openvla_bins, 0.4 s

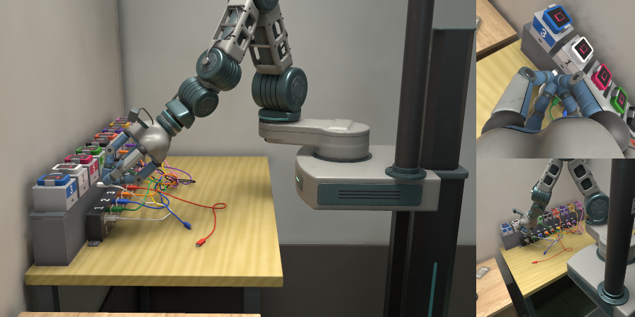R -280 41 1098, -74 68 -3, -17 -15 97, 8, tips 0 -17 158, 7 0 156, 0 10 157, -8 0 156. Base. Camera 479, 0 -96 -27

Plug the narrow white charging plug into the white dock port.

116 132 131 128 135 131 0 128 119 134 141 128 139 128 140 139 116 128 139 128 128 128
